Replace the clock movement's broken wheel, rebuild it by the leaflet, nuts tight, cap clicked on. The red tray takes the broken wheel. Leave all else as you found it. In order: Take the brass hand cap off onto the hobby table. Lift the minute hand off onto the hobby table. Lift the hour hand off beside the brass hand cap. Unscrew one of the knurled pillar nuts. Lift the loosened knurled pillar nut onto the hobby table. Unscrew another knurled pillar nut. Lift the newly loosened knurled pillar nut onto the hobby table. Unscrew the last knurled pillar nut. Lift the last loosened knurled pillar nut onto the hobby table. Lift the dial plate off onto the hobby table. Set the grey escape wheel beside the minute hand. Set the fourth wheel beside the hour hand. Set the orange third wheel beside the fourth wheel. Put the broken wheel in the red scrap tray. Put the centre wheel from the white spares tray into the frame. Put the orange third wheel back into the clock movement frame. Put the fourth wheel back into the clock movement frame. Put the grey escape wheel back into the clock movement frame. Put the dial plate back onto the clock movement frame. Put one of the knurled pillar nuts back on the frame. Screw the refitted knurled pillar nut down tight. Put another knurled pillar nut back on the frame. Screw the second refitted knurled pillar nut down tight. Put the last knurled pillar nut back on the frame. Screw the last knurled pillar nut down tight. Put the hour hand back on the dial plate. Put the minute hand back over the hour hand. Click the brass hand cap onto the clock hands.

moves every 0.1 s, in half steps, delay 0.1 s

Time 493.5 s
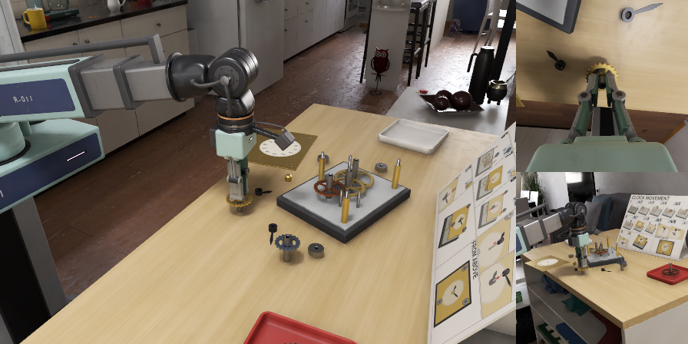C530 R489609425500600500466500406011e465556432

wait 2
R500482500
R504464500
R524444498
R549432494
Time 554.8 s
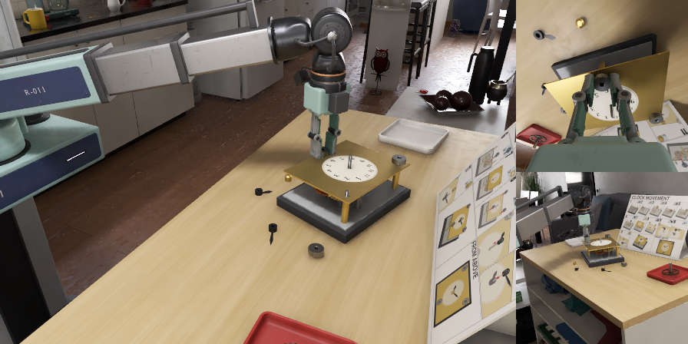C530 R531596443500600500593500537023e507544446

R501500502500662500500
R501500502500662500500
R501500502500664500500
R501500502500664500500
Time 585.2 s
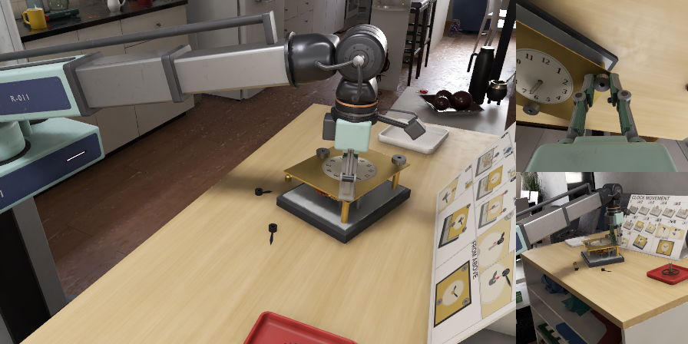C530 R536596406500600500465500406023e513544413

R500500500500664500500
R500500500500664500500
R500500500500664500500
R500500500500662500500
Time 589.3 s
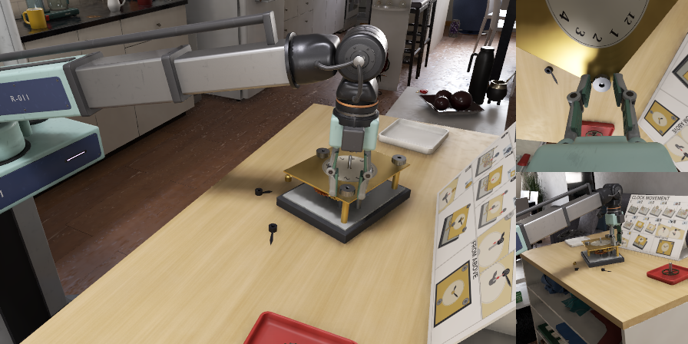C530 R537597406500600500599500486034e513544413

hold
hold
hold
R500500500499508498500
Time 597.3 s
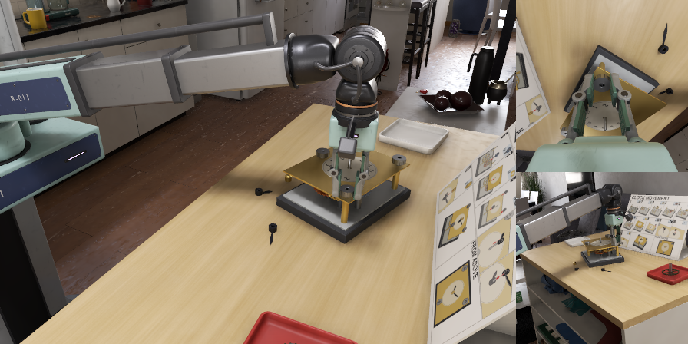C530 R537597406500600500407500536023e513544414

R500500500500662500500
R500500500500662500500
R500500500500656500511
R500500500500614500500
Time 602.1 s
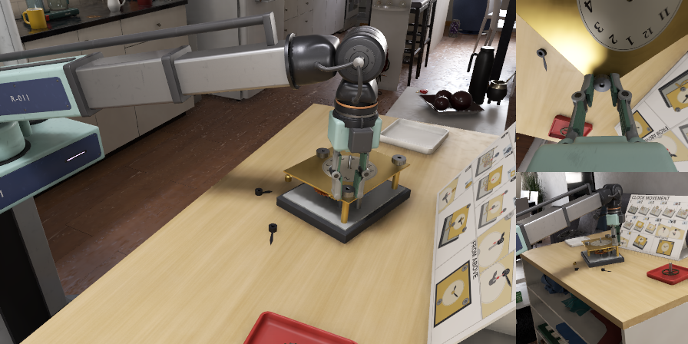C530 R537597406500600500600500497024e513544413

R500500500500662500500
R500500500500662500500
R500500500500662500500
R500500500500662500500
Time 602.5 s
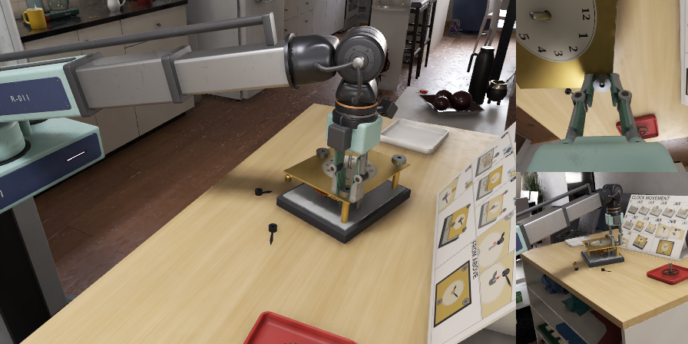C530 R536597406500600500569500428024e513544413

R500500500500664500500
R500500500500664500500
R500500500500664500500
R500500500500662500500
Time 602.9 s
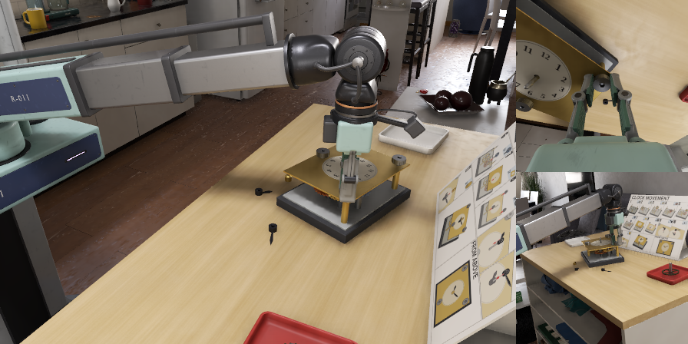C530 R536597406500600500475500403024e513544414

R500500500500662500500
R500500500500662500500
R500500500500664500500
R500500500500664500500
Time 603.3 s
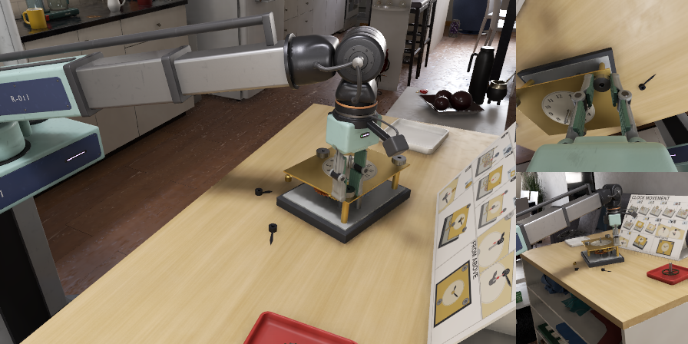C530 R537597406500600500409500459024e513544414

R500500500500664500500
R500500500500654500500
R500500500500612500500
R500500500500566500500
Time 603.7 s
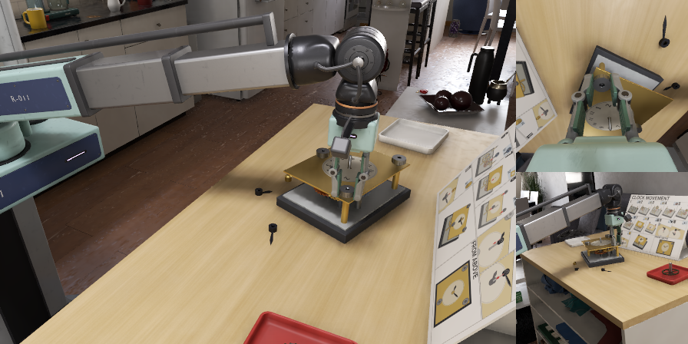C530 R537597406500600500410500543024e513545414

hold
hold
hold
hold
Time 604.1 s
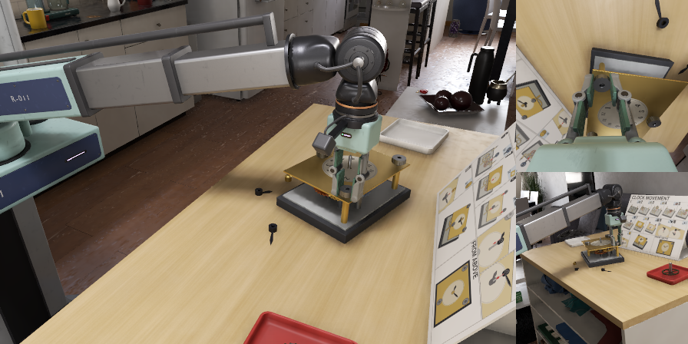C530 R537597406500600500420500560023e513545414

R500500500500536500500
R500500500500566500500
R500500500500566500500
hold
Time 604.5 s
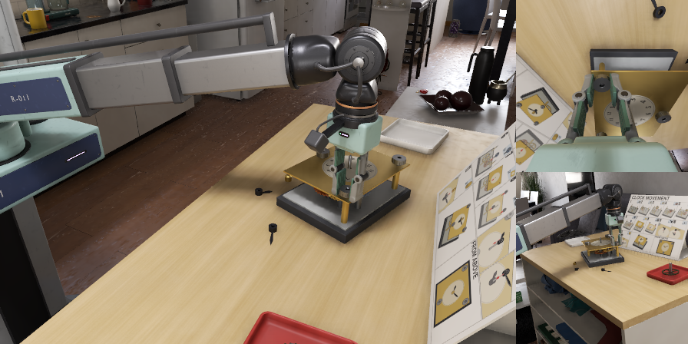C530 R537597406500600500434500575023e513545414

R500500500500520500500
hold
hold
hold
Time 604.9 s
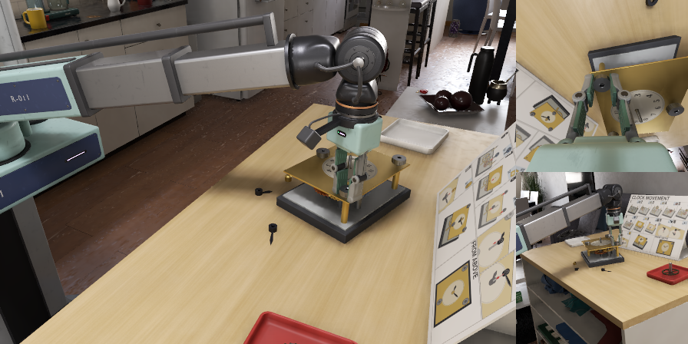C530 R537597406500600500444500583023e513545414

R500500500500538500500
R500500500500568500500
R500500500500566500500
R500500500500542500500
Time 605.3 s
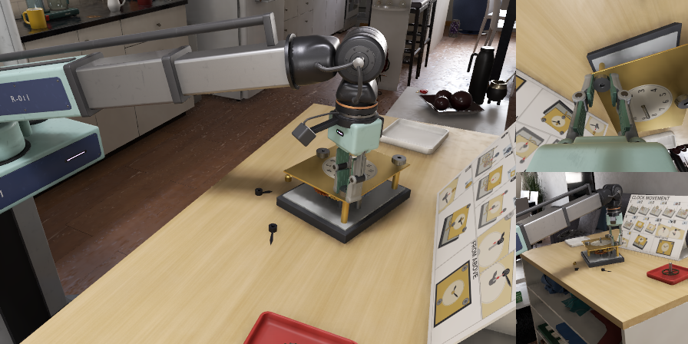C530 R537597406500600500462500592023e513545414

hold
hold
hold
hold
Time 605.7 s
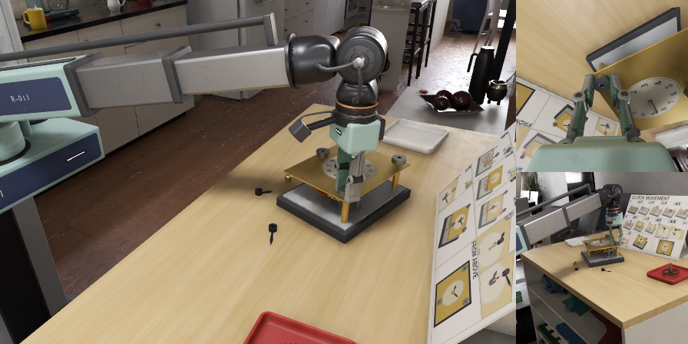C530 R537597406500600500472500596023e513545414

R500500500500542500500
R500500500500572500500
R500498500500572500500
hold
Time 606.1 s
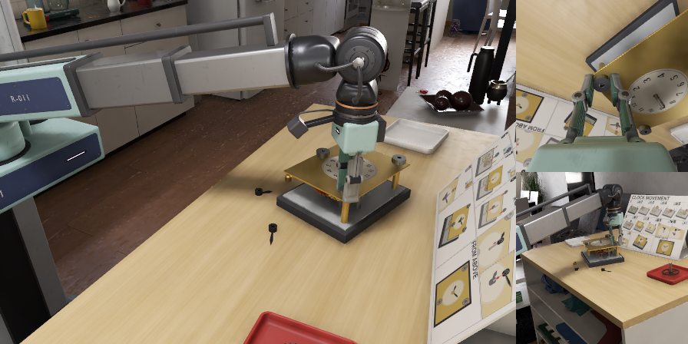C530 R537597406500600500487500599024e513545414

hold
hold
hold
hold
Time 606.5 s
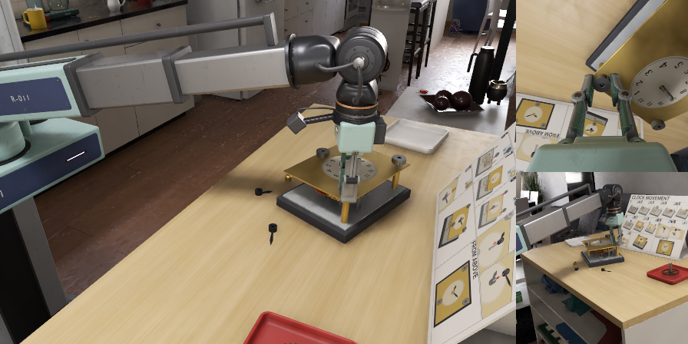C530 R537597406500600500506500600024e513545414

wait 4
R498496501
hold
hold
R498496501500502500518
hold
hold
hold
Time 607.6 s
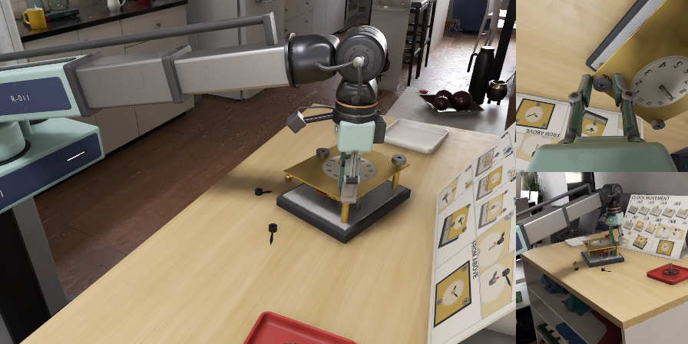C530 R536597406500600500506500600032e513544414

hold
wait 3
R502502499
hold
hold
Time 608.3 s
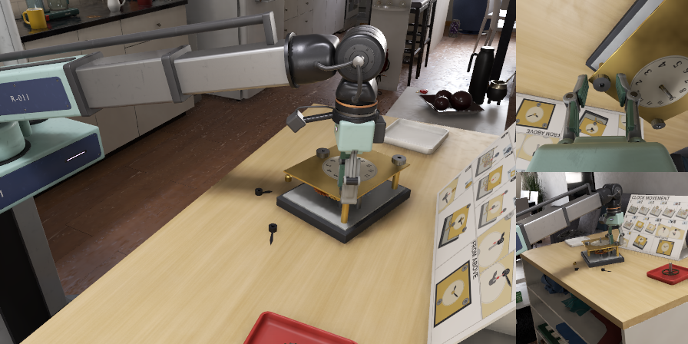C530 R536597406500600500506500600043e513544414

R500502500
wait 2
R500484500
R499468503500500500489
R490454510500498500500
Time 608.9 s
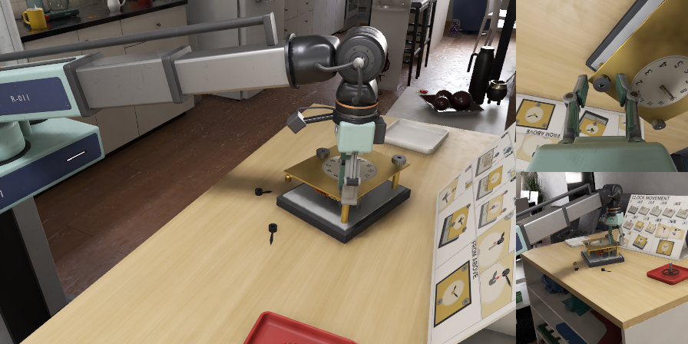C530 R537597406500600500506500600043e513544414

R476454522500496500500
R452470542500492500500
R432488559500488500500
R412504577500484500500
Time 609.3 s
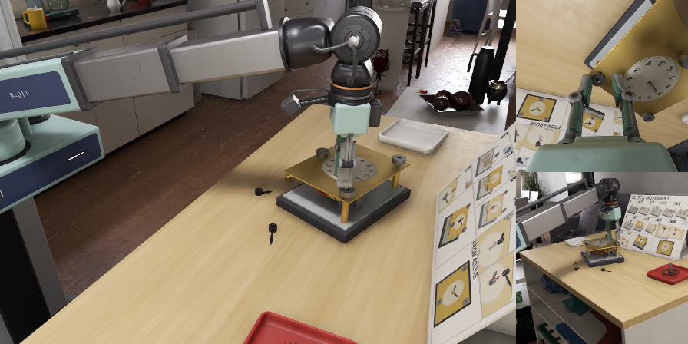C530 R533590409500600500505500600031e510538416

R400512588500480500500
R392516595500480500500
R390516596500480500500
R395520593500480500500
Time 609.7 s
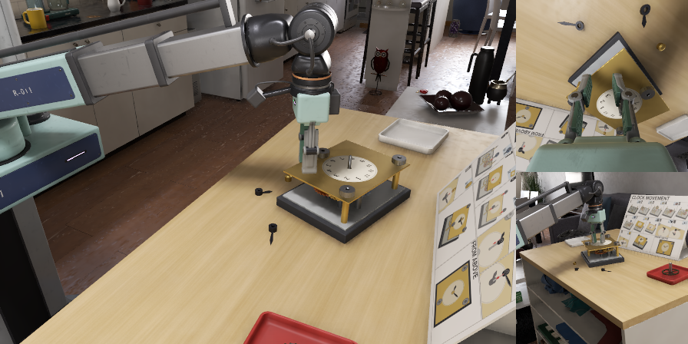C530 R519591423500600500495500600031e495540429

R403528586500480500500
R420552570501478502500
R442574552501480502500
R464578531501482502500
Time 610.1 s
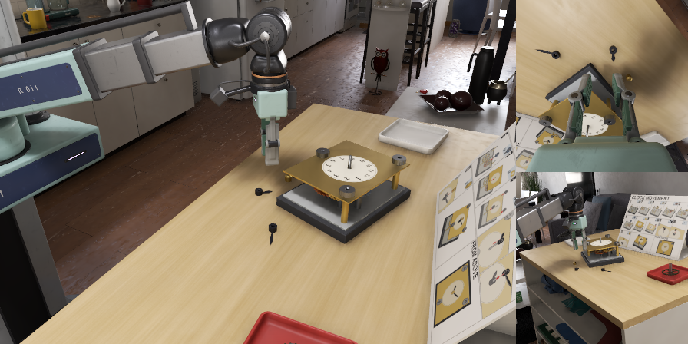C530 R503596437500600499484501599031e479544441

R483566514502488499500
R494542506502492499500
hold
hold
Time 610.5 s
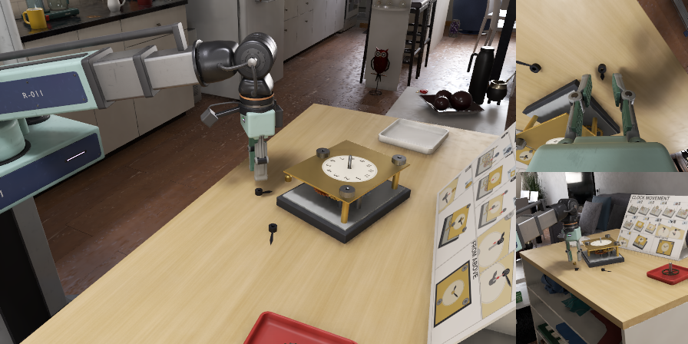C530 R498607441500600500476500597031e474554445

hold
hold
R500504500500462500500
R500506500500422500500
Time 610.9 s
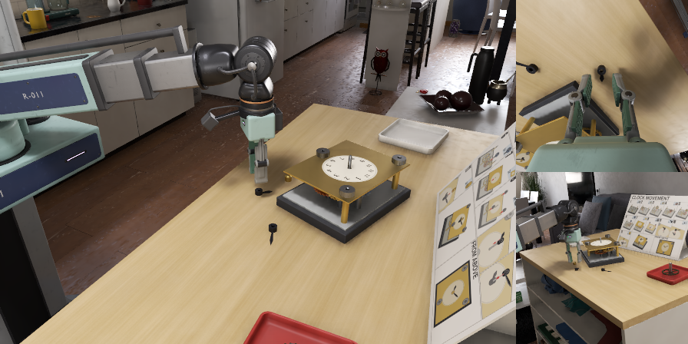C530 R498607441500600500475500597031e474555445

R500508500500388500500
R500508500500374500500
R500508500500368500500
R500508500500366500500
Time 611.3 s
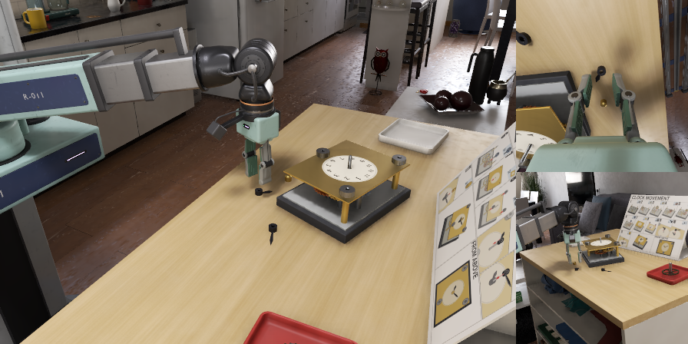C530 R498609441500600500431500573031e474555444

R500508500500364500500
R500508500500364500500
R500508500500362500500
R500508500500364500500
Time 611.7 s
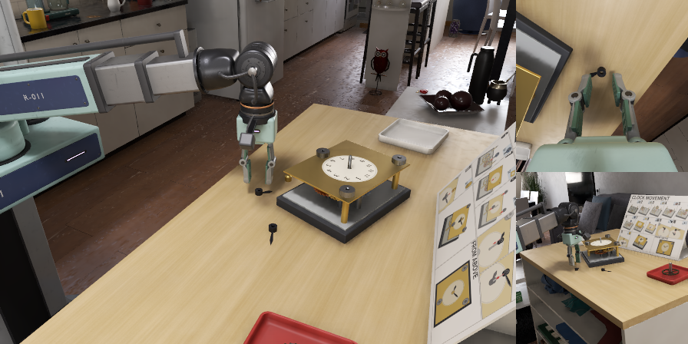C530 R498610441500600500401500516031e474557445

R500508500500364500500
R500508500500364500500
R502508499500362500500
R502508499500362500500
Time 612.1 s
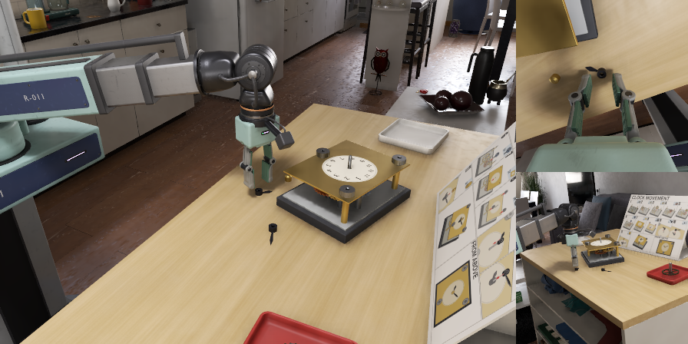C530 R498611441500600500423500436031e474558445

R500508500500364500500
R500508500500368500500
R500514500500392500500
R500520500500420500500
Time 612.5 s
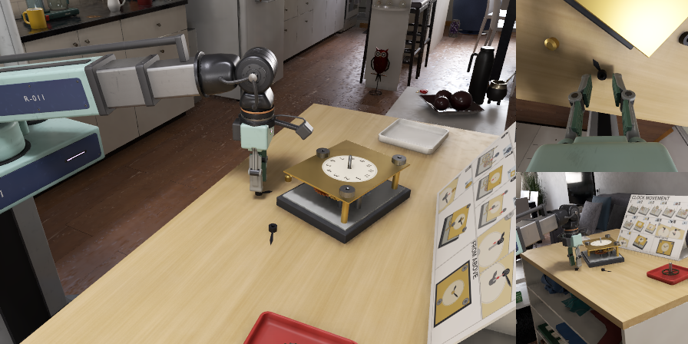C530 R498612441500600500487500401031e474559445

R500524500500452500500
R500524500500476500468
R500518500
R500510500
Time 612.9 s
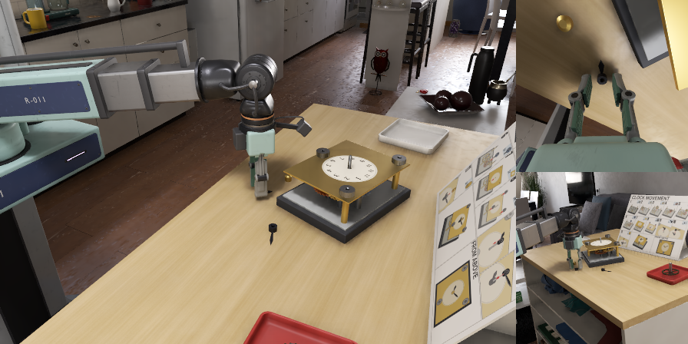C530 R499616441500600500522500403031e474562445

hold
hold
hold
hold
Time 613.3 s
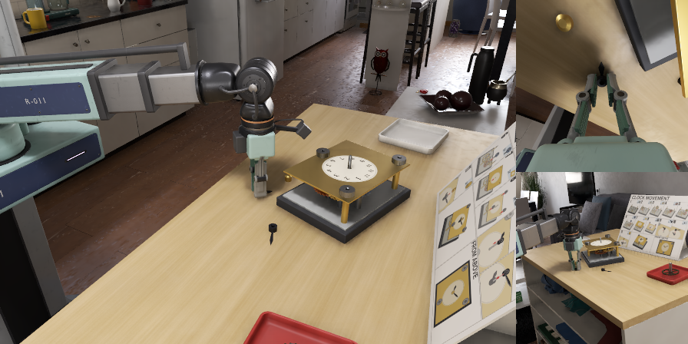C530 R499617441500600500524500403015e474562445

hold
R500484500
R502464499
R504428500
R511400499
R528386494
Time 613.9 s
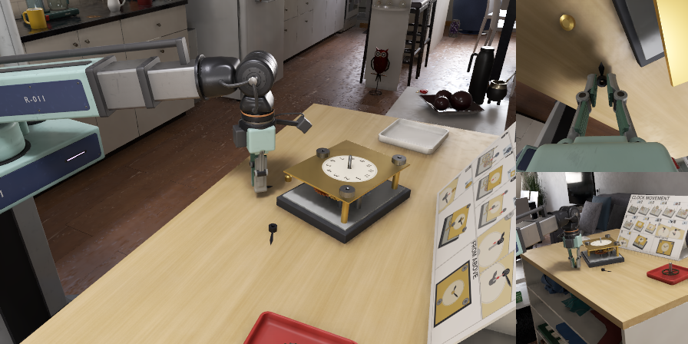C530 R499612441500600500523500403015e474558445

R551388489
R581408481
R607432474
R625452471
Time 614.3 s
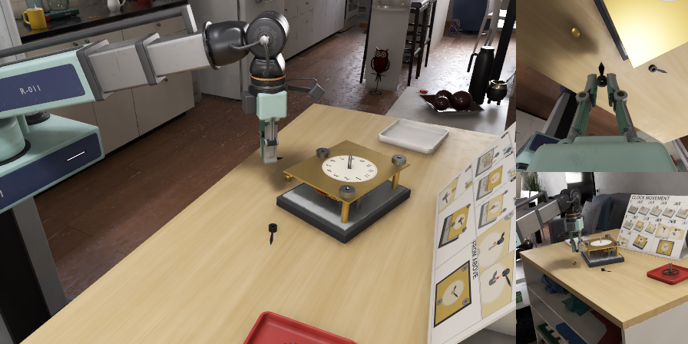C530 R505595439500600500523500403015e481544443

R636464470
R638474469
R632484470
R609494475
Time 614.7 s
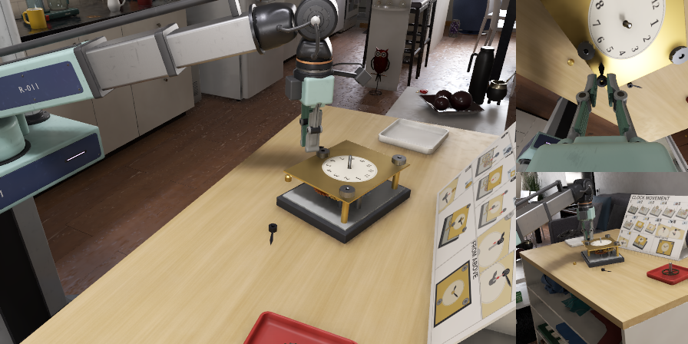C530 R526588434499600500523500403015e502537438

R581498481
R547500491
hold
R508502498
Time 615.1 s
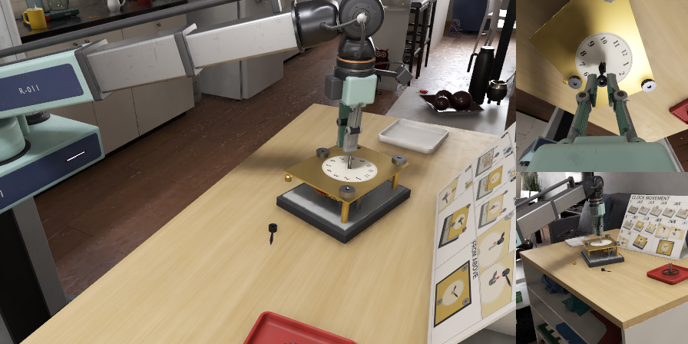C530 R541587431499600500523500403015e517536435

hold
hold
hold
R502508499
R502516499500498500500
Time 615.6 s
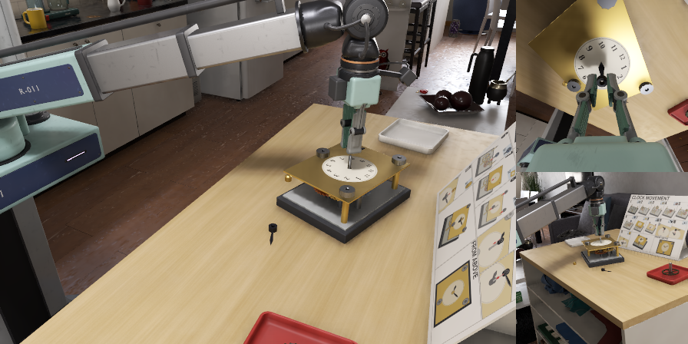C530 R542587431500600500523500403015e518536435

R502522499
R502524499
R500532500
R500538500
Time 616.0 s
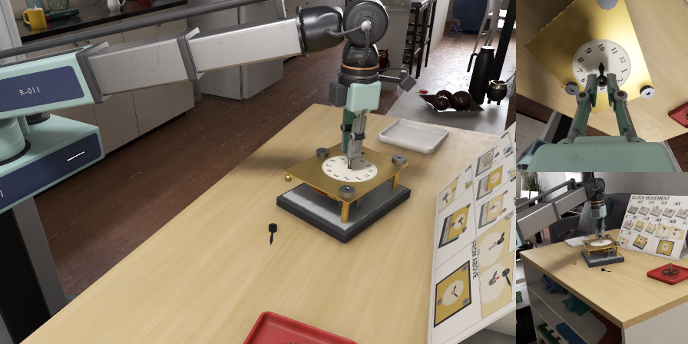C530 R542590430500600500524500403015e518539435

R500536500
R500528500
R500518500
hold
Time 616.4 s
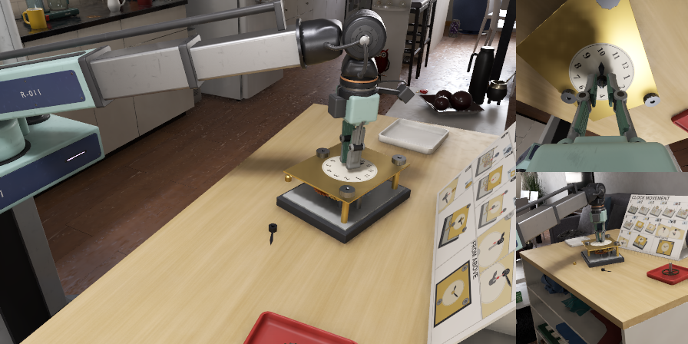C530 R542596430500600500524500403015e518543435

hold
hold
R500500500500500500517
hold
hold
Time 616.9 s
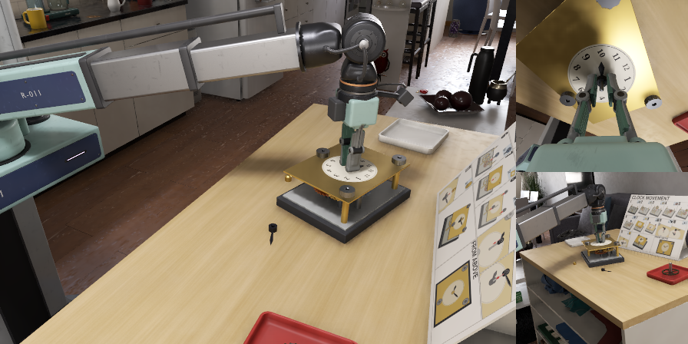C530 R542597430500600500524500403015e518544435

hold
hold
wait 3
R500486500
R500468500
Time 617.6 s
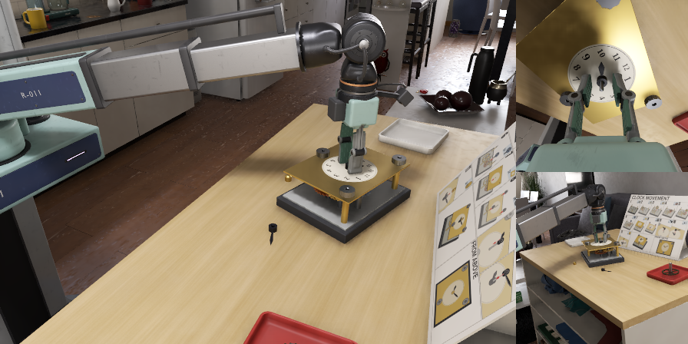C530 R542597430500600500524500403032e518544435

R497448499
R491438496500496500500
R474448485500482500500
R452468474500464500500
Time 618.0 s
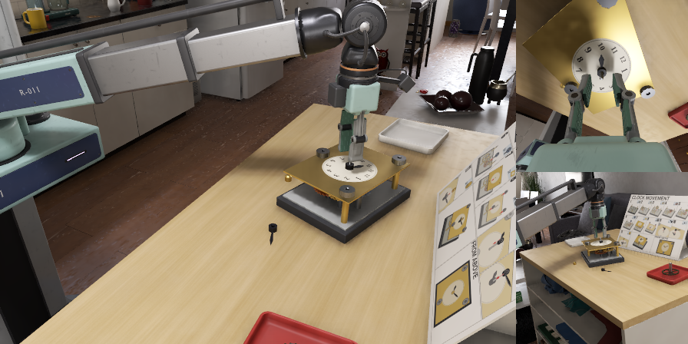C530 R542590430500600500525500403032e518538435

R424494457500444500500
R404512445500430500500
R389522437500422500500
R383530436500416500500
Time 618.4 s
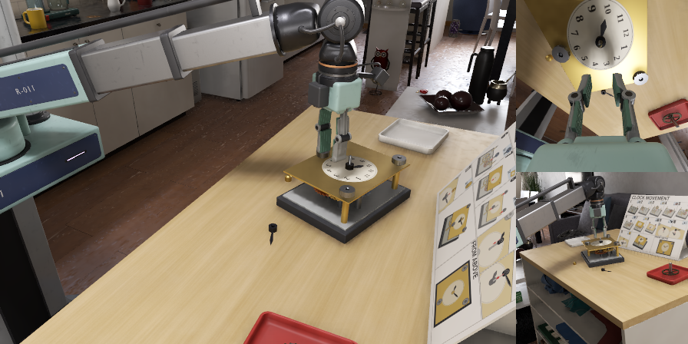C530 R530588423500600500553500415032e508536430

R386538436500414500500
R393546440500412500500
R413566452498412501500
R434584463498414501500
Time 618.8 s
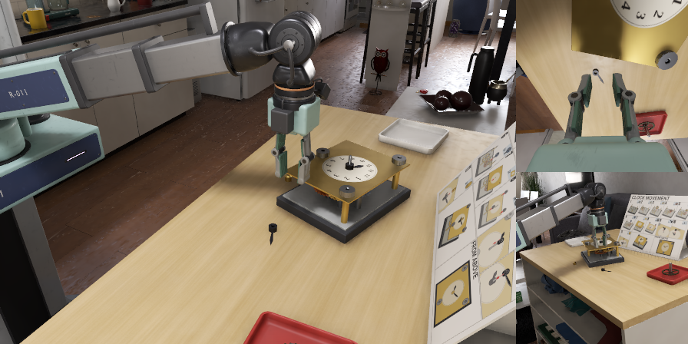C530 R513593414500600500583500444032e490541421

R461582478498430501500
R479566486500450500500
R491540496500470500500
hold
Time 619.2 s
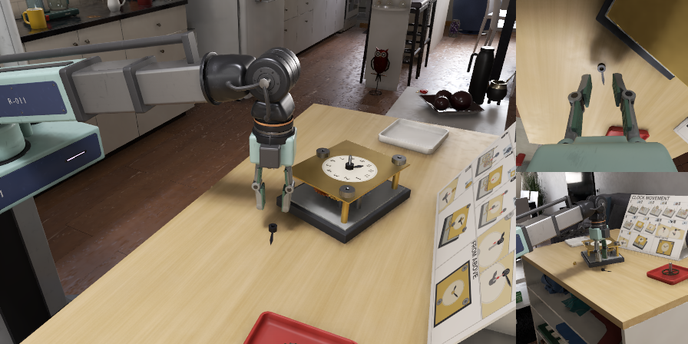C530 R505606410500600500599500484032e482552418

hold
R500502500
hold
hold
R500512500
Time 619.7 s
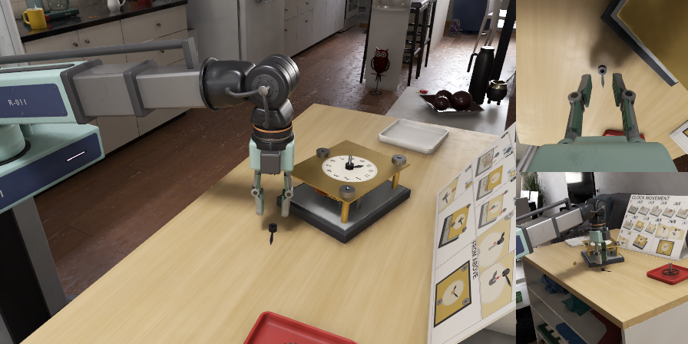C530 R505608410500600500599500488032e481554418

R500526500
R500542500
R502548499
R502544499
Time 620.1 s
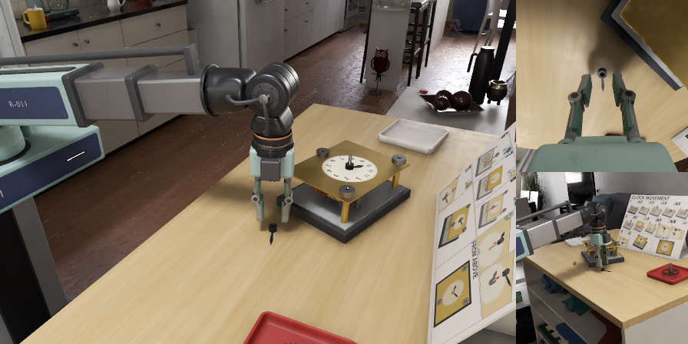C530 R505611409500600500599500488032e481557418

R500532500
R500518500
hold
hold
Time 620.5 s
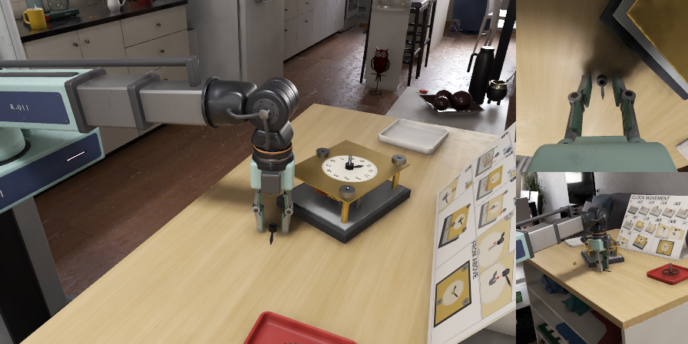C530 R505617409500600500599500488032e481562418

R500502500500500500468
R500500500
hold
hold
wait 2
